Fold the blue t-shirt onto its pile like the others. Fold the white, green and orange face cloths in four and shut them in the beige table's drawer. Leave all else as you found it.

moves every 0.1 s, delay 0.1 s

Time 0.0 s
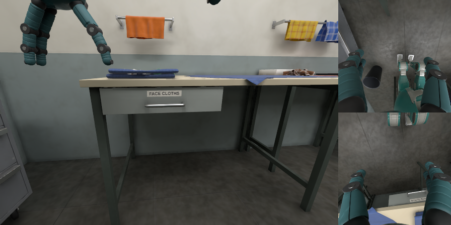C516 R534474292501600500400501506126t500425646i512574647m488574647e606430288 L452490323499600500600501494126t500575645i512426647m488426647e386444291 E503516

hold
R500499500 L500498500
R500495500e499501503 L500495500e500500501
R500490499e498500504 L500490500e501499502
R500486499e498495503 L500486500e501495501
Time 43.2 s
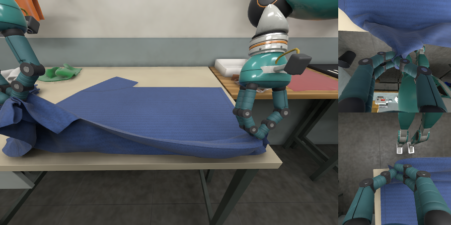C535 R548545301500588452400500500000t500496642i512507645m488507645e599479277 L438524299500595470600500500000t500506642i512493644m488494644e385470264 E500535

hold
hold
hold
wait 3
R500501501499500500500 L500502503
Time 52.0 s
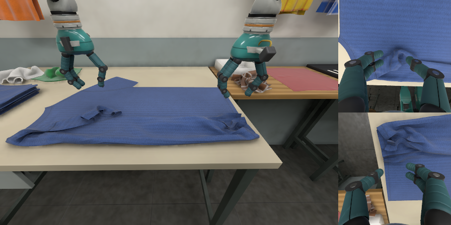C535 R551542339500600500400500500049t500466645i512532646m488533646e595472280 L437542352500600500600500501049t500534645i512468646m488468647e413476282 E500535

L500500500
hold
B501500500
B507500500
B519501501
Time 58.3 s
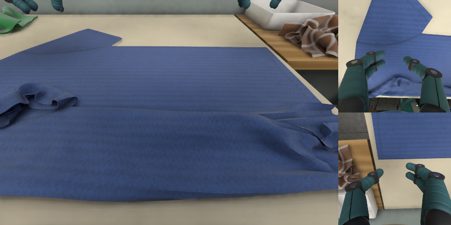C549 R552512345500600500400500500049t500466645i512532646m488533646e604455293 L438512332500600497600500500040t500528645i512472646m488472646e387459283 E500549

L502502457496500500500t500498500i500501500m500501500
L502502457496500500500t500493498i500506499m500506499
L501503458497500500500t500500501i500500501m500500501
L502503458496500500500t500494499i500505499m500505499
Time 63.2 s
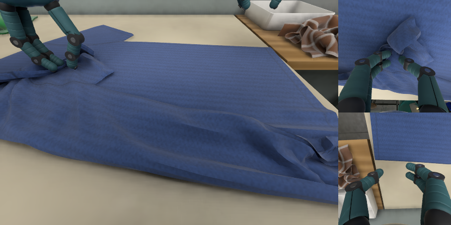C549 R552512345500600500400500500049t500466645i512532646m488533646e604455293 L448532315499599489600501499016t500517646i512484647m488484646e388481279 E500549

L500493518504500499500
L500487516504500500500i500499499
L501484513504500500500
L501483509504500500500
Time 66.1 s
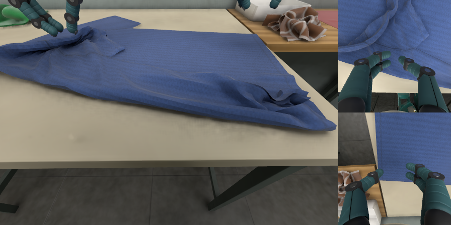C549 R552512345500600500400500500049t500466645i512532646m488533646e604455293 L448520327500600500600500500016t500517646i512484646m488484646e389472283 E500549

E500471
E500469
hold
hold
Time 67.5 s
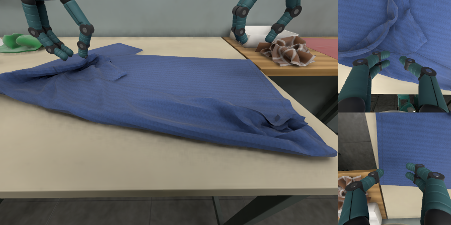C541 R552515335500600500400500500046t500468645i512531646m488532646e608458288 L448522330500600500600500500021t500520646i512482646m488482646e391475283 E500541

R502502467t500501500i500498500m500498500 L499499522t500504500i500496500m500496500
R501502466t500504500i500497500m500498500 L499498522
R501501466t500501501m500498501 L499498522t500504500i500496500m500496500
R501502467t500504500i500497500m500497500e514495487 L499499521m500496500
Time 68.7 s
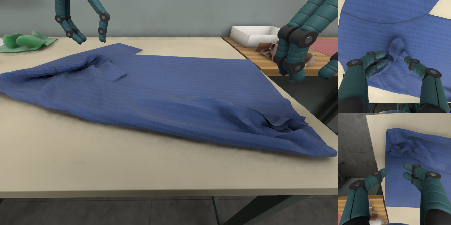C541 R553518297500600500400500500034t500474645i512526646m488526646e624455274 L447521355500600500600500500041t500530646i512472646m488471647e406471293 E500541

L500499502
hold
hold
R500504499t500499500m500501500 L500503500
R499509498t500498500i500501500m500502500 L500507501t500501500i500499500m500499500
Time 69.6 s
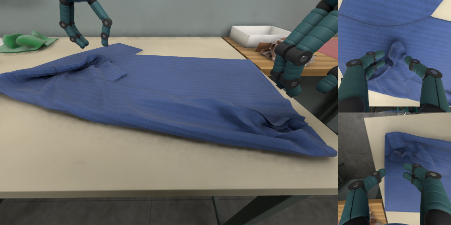C541 R553523294500600500400500500037t500472645i512526646m488527646e624457273 L447525357500600500600500500043t500530646i512471646m488471647e407473294 E500541

R499517495 L500514503
R499517496i500502500 L499514503
R498515496 L500511502
R499511497 L500509501t500501500m500499500
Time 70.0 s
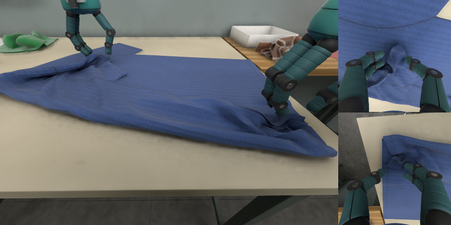C541 R552530292500600500400500500040t500471645i512528646m488528646e623462274 L447531358500600500600500500044t500531646i512470646m488470647e408475294 E500541

R499508498 L500507501
R499506499 L500505501
R500503499 L500502501
hold
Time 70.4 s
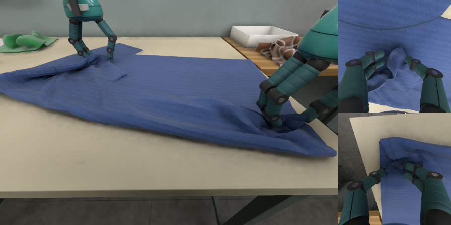C541 R552534291500600500400500500041t500470645i512529646m488528646e623465274 L447534358500600500600500500045t500532646i512470646m488469647e409476294 E500541

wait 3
Rt500503500i500498500m500498500 Lt500497499i500501500m500502500
Rt500509498i500493499m500493499 Lt500492498i500505499m500505499
Rt500516495i500488497m500488497 Lt500497499i500502500m500502500
Rt500515495i500488497m500488497 Lt500493499i500506499m500506499
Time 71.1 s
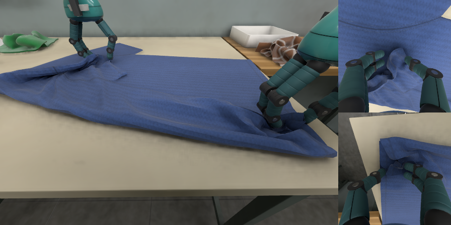C541 R552535291500600500400500500037t500473645i512527646m488527646e623465274 L447534358500600500600500500042t500529645i512471646m488471646e409476294 E500541

Rt500512497i500490498m500490498 Lt500501501i500500501m500500501
Rt500504500i500495500m500495500 Lt500494499i500504499m500505499
Rt500499502i500499501m500499501 Lt500502501i500500501m500500501
Rt500496503i500501502
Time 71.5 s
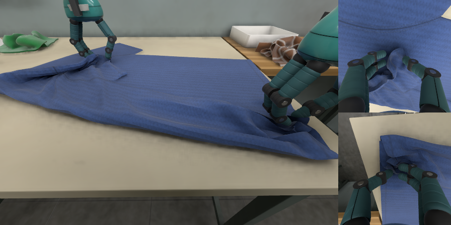C541 R552535291500600500400500500009t500489641i512515644m488514644e623465274 L447534358500600500600500500035t500526645i512474646m488474646e409476294 E500541

Rm500501501 Lt500501501m500500501
Rt500495502i500503501m500504501 Lt500493499i500505499m500505499
Rt500493502i500505501m500506502 Lt500497499i500503499m500503499
Rt500492502i500506501m500506502 Lt500492498i500508498m500508498
Ri500504501 Lt500503501i500500501m500499501
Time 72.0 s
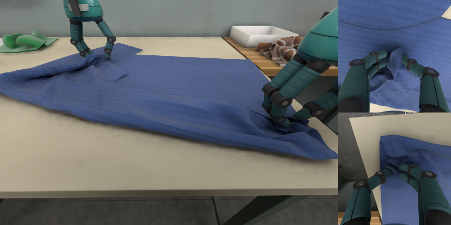C541 R552535291500600500400500500018t500482644i512518646m488518645e623465274 L447534358500600500600500500028t500522645i512477646m488477646e409476294 E500541

hold
Rt500503500i500499500m500498500 Lt500502501i500498501m500499501
Rt500507498i500495499m500495498 Lt500495499i500503499m500504499
Rt500511497i500492498m500491498 Lt500498500i500502500m500502500
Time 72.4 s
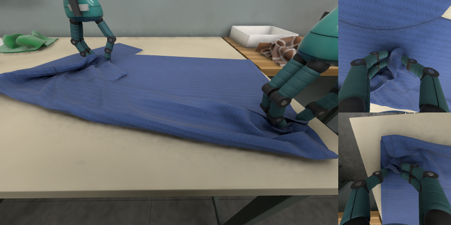C541 R552535291500600500400500500026t500477645i512521646m488521647e623465274 L447534358500600500600500500029t500523645i512478647m488477647e409476294 E500541

Rt500510497i500492498m500492498 Lt500495499i500505499m500505499
Rt500512496i500490497m500490497 Lt500501500i500500501m500501500
Rt500508497i500493498m500493498 Lt500492498i500506499m500507498
Rt500503500i500497500m500497500 Lt500485494i500511496m500512496
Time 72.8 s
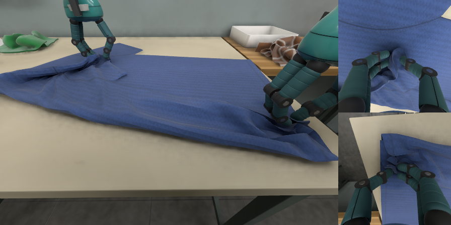C541 R552535291500600500400500500006t500490642i512513644m488512644e623465274 L447534358500600500600500500021t500519644i512481646m488481646e409476294 E500541

Rt500498502i500500501m500500501 Lt500484494i500512496m500512496
Rt500496503i500502502m500502502 Lt500484493i500513495m500513495
Lt500492498i500508498m500508498
Rt500501500i500498500m500499500 Lt500492498i500508498m500508498
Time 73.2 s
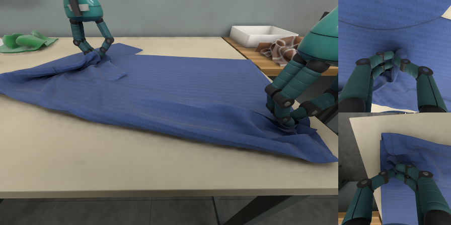C541 R552535291500600500400500500001t500491643i512510645m488509645e623465274 L447534358500600500600500500000t500505639i512492643m488492643e409476294 E500541

Rt500503499m500497499 Li500507498
Rt500508497i500493498m500493498 Lt500487494i500512495m500513495
Rt500513494i500490496m500490496 Li500512495
Rt500518490i500485493m500485493 Lt500484491i500515494m500516493
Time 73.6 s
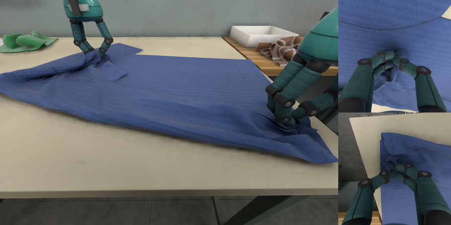C541 R552535291500600500400500500000t500494642i512508644m488506644e623465274 L447534358500600500600500500000t500504641i512493644m488492644e409476294 E500541

Rt500519489i500483492m500485493 Lt500483490i500516493m500517492
Rt500519489i500482492 Lt500482489i500516492
Rm500487494 Li500516492m500518491
Rt500519488
Ri500481491m500487493
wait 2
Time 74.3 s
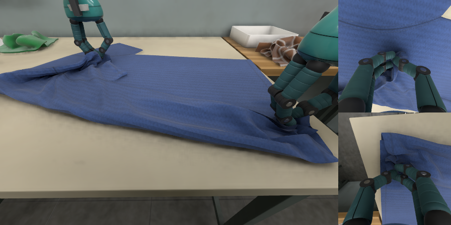C541 R552535291500600500400500500000t500497642i512507645m488501643e623465274 L447534358500600500600500500000t500504641i512494644m488493644e409476294 E500541

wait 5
R500498499 L500497498
R500495498 L500494496
R500493497 L500490493
R500491496 L500488491
R500490495 L500486490
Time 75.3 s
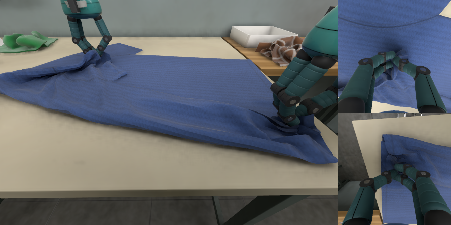C541 R552533290500600500400500500000t500497642i512507645m488501643e623464273 L447531357500600500600500500000t500504641i512494644m488493644e407475293 E500541

R500490495 L500486490
R500490495 L500486490
R500490495e500490500 L500487490
R500490496 L500487490
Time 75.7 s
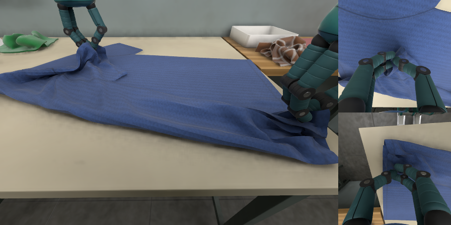C541 R552528288500600500400500500000t500497642i512507645m488501643e624461273 L447525352500600500600500500000t500504641i512494644m488493644e403473292 E500541

R500490496 L500487490
R500492496 L500489492
R500494497 L500491494
R500495498 L500493496
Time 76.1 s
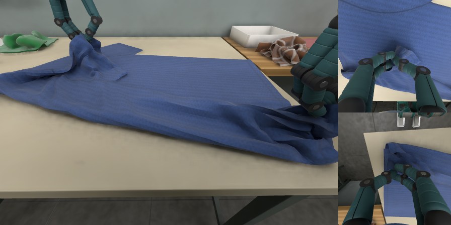C541 R552524286500600500400500500000t500497642i512507645m488501643e624458273 L447520348500600500600500500000t500504641i512494644m488493644e401471291 E500541

R500496499 L500495497
hold
hold
hold
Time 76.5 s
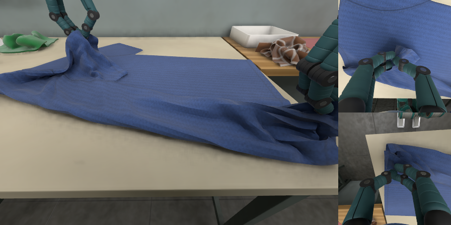C541 R552523286500600500400500500000t500497642i512507645m488501643e625457272 L447518347500600500600500500000t500504641i512494644m488493644e400470290 E500541

hold
R500501500 L500498500
Re500498498 L500493500e501493500
R500502499e499495497 L500488500e502485498
Re499493496 L501484501501500500500e502478497
R500502500499500500500e498492494 L500483500e503475495
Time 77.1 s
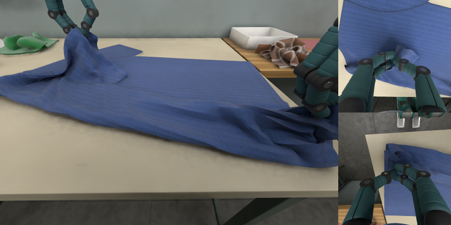C541 R552525285500600500400500500000t500497642i512507645m488501643e624458272 L447517347500600500600500500000t500504641i512494644m488493644e400469289 E500541

Re497490493 L500481500e505473494
Re497487491 L500479500501500500500e507471493
Re496488491 L500484499e508473492
Re496488490 L500483500e509474492
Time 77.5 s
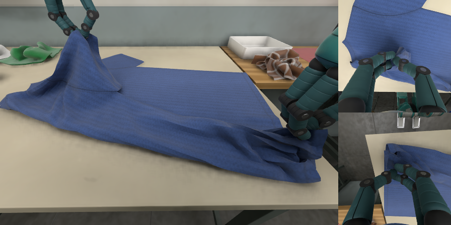C541 R552535284500600499400500500000t500497642i512507645m488501643e623464268 L447518346500600501600500500000t500504641i512494644m488493644e402468286 E500541

R500500499e496490490 L500488500e510478492
Re497491491 L500492499e509483494
R500499500501500500500 L500496500499500500500e508488496
L500503499e506495499
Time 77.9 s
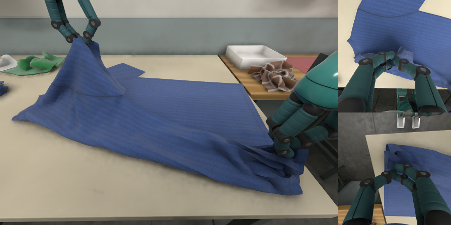C541 R552545284500600499400500500000t500497642i512507645m488501643e621469263 L447521345500600502600500500000t500504641i512494644m488493644e406467282 E500541

L500504500499500500500e502499500
hold
hold
hold
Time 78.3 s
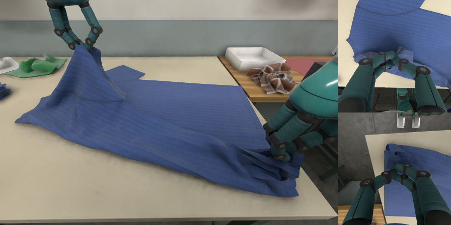C541 R552547284500600500400500500000t500497642i512507645m488501643e620470263 L447525345500600499600500500000t500504641i512494644m488493644e408468282 E500541

L500498500
hold
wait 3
R500500501
R500500503 B498500500
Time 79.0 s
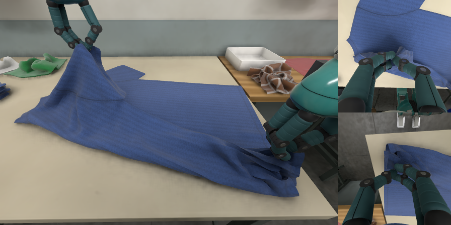C541 R552547284500600500400500500000t500497642i512507645m488501643e621470263 L447524345500600500600500500000t500504641i512494644m488493644e408468282 E500541

R500500504 B496500500
R500499504 B495500500
R500499504 B495500500
R500500506 B494500500
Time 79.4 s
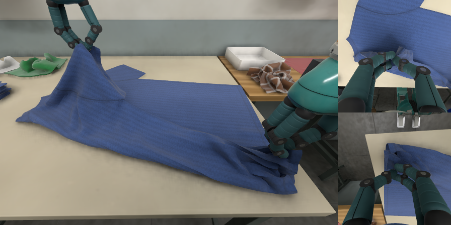C541 R552547285500600500400500500000t500497642i512507645m488501643e620470263 L447524345500600500600500500000t500504641i512494644m488493644e408468282 E500541

R500500508 B493500500
R500499508 B492500500
R501499509 B491500500
R501500510 B490501500
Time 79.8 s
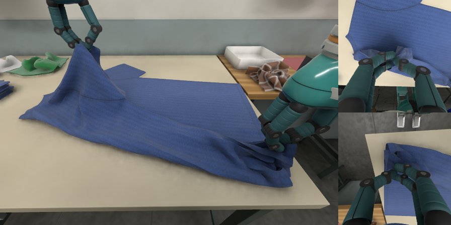C541 R552547288500600500400500500000t500497642i512507645m488501643e619470264 L447524345500600500600500500000t500504641i512494644m488493644e408468281 E500541

R500500511 B489501500
R499499512 B488500500
R500499513 B487500499
R501500513 B487500499
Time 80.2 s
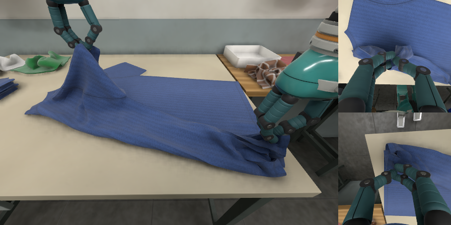C541 R552547293500600500400500500000t500497642i512507645m488501643e618470265 L447524345500600500600500500000t500504641i512494644m488493644e408468281 E500541

R500500514 B486500500
R500499515 B485500500
R500499514 B485501500
R500500514 B485501500
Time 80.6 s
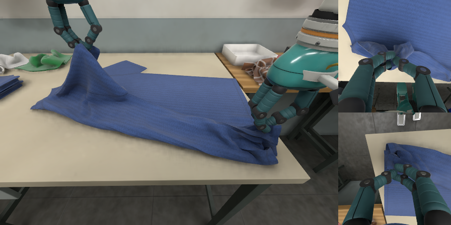C541 R552547299500600500400500500000t500497642i512507645m488501643e616470267 L447524345500600500600500500000t500504641i512494644m488493644e408467281 E500541

R500500516 B484500500
R501500517 B484500500
R501500516 B484500500
R500500516 B483500500
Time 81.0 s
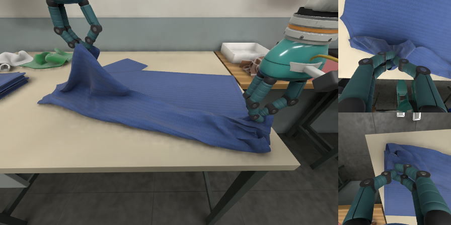C541 R552547306500600500400500500000t500497642i512507645m488501643e614471269 L447524345500600500600500500000t500504641i512494644m488493644e408468281 E500541

R500500517 B483500499
R500499517 B483501499
R500499517 B483501500
R500500516 B483500500
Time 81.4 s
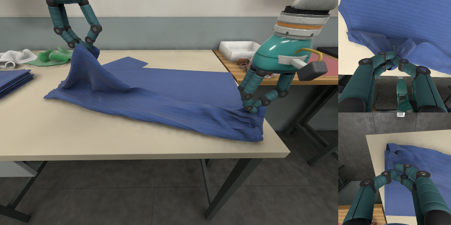C541 R552547314500600500400500500000t500497642i512507645m488501643e611471271 L447524345500600500600500500000t500504641i512494644m488493644e408468282 E500541

R500500516 B484500500
R501500517 B484500500
R500500517 B484500500
R500500515 B484501500
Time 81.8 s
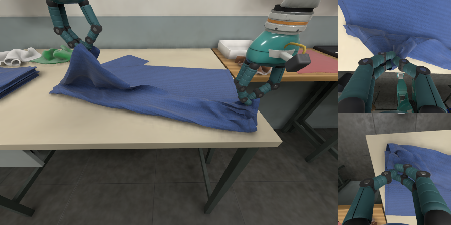C541 R552547321500600500400500500000t500497642i512507645m488501643e607472274 L447524345500600500600500500000t500504641i512494644m488493644e408467281 E500541

R500500514e492497506 B485501500
R500500514 B485500500
R501500515 B486500499
R501500514 B486500499
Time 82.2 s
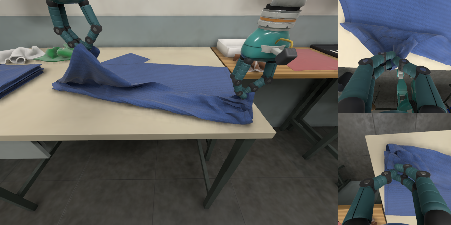C541 R552547328500600500400500500000t500497642i512507645m488501643e604472276 L447524345500600500600500500000t500504641i512494644m488493644e408467282 E500541

R500499513 B487500500
R499500512 B488500500
R500500511 B489501500
R501501511 B489501500
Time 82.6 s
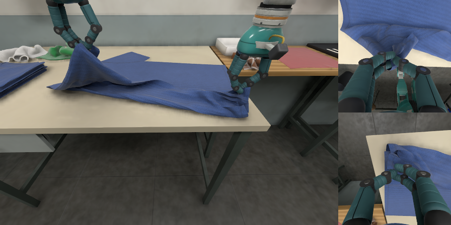C541 R552546333500600500400500500000t500497642i512507645m488501643e600472279 L447524345500600500600500500000t500504641i512494644m488493644e408467282 E500541

R500500510 B490500500
R500500508 B491500500
R501500508 B492500500
R500500507 B493500500
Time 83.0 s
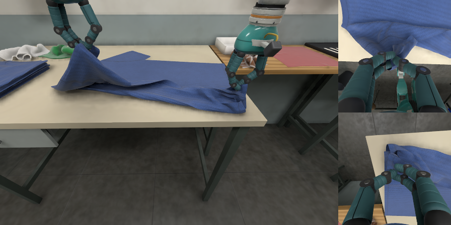C541 R553547338500600500400500500000t500497642i512507645m488501643e597473280 L447524345500600500600500500000t500504641i512494644m488493644e408467282 E500541

R499499506 B494500500
R500500505 B495500500
R500500504 B496500500
R500500503 B497500500
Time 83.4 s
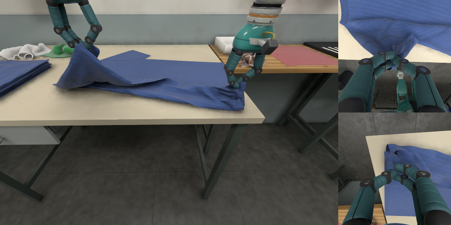C541 R553547340500600500400500500000t500497642i512507645m488501643e595473281 L447524345500600500600500500000t500504641i512494644m488493644e408467282 E500541

R500500502
hold
hold
hold
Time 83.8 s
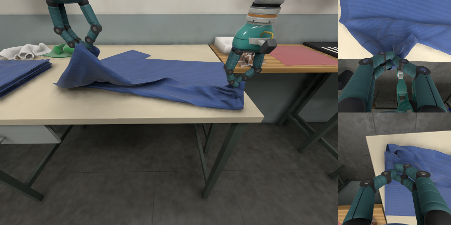C541 R553547341500600500400500500000t500497642i512507645m488501643e594473281 L447524345500600500600500500000t500504641i512494644m488493644e408467282 E500541

hold
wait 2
R500498498 L498500495
R501495496 L496500490
R501492493 L494501484
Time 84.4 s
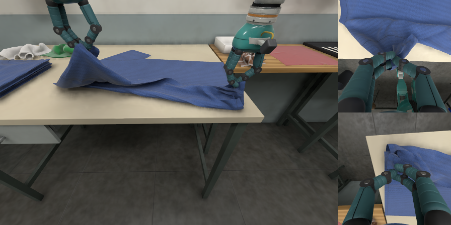C541 R553546341500600500400500500000t500497642i512507645m488501643e594473281 L446524344500600500600500500000t500504641i512494644m488493644e407467281 E500541

R501492491 L493501480
R501492490 L493501478
R501492490 L493502478
R502493490 L492503479
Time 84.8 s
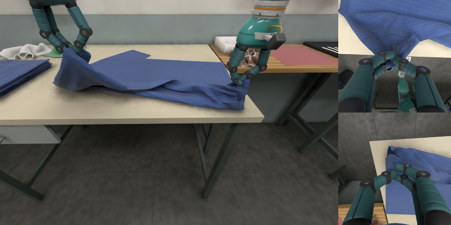C541 R553543337500600500400500500000t500497642i512507645m488501643e598471280 L444524336500600501600500500000t500504641i512494644m488493644e399468276 E500541

R502494490 L492503479
R502495490 L493502478
R501496489 L493503478
R502497489 L493504479
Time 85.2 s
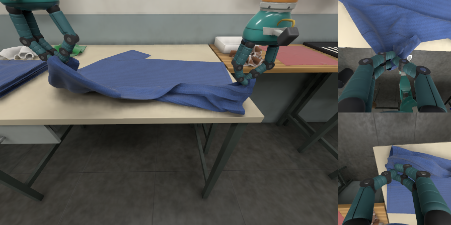C541 R554540333500600500400500500000t500497642i512507645m488501643e602469278 L440525326500600501600500500000t500504641i512494644m488493644e391468271 E500541

R502498489 L494504479
R502498489 L494504478499500500500
R501499489 L493505478
R501501489 L493507479
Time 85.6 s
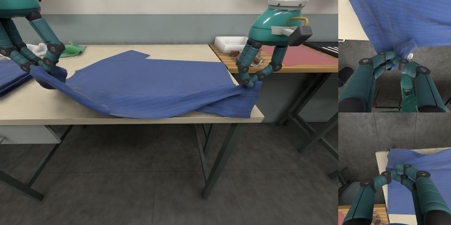C541 R554539328500600500400500500000t500497642i512507645m488501643e606468275 L437527317500600500600500500000t500504641i512494644m488493644e384468265 E500541

R502502489 L494508480
R502503489 L495509481
R502504489 L495511481
R502505489 L495513481
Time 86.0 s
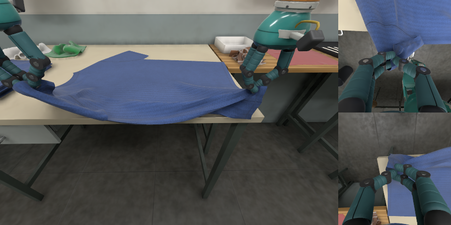C541 R555540323500600500400500500000t500497642i512507645m488501643e609469273 L435531308500600500600500500000t500504641i512494644m488493644e379468259 E500541

R502506489 L495513482
R502507490 L495513483
R502507490 L496514483
R501506490 L496515483
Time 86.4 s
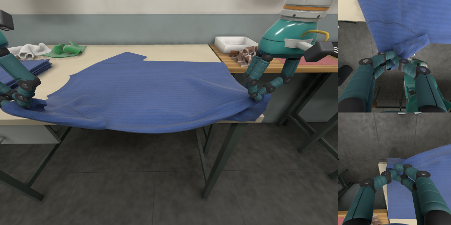C541 R556542318500600500400500500000t500497642i512507645m488501643e612469271 L433536300500600500600500500000t500504641i512494644m488493644e375469253 E500541

R501507489 L496515483
R502508489e505499496 L496514482
R502508489 L496514482
R502507489 L496513482
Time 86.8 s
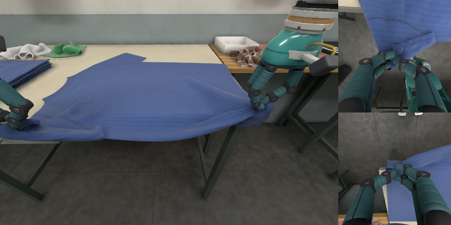C541 R557546313500600500400500500000t500497642i512507645m488501643e614470269 L431543292500600500600500500000t500504641i512494644m488493644e372470249 E500541

R502508488 L497512481
R501508488 L498511480500499500500
R502509488 L498511480
R502509488 L497511480
